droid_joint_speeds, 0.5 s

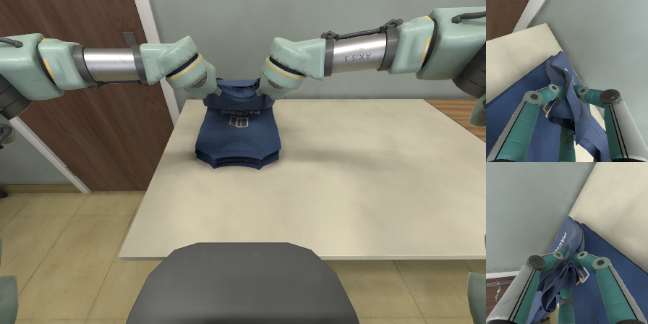R joints 117 23 -110 102 -150 82 69, 670 -88 1003, 84 -3 -54, -54 1 -84, 6, tips 0 -7 148, 3 10 144, -14 5 147. L joints 111 29 -102 103 -154 82 60, 677 106 1002, 85 -3 -53, 53 -2 85, 7, tips 0 17 145, 8 -1 144, -8 -4 145. Torso joints 207. Base. Head 0 45. Camera 108 0 1245, 70 0 -71, 0 -100 0

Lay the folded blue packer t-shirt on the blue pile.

[0.00, 0.00, 0.00, 0.02, -0.02, 0.01, 0.02, 0.92, 0.000, 0.000, 0.000, 0.000, 0.000, 0.000, 0.000, 0.000, 0.000, -0.01, 0.01, 0.00, 0.03, -0.02, 0.01, 0.02, 1.00, 0.000, 0.000, 0.000, 0.000, 0.000, 0.000, 0.000, 0.000, 0.000, 0.000, 0.000, 0.000, 0.000, 0.00, 0.00]
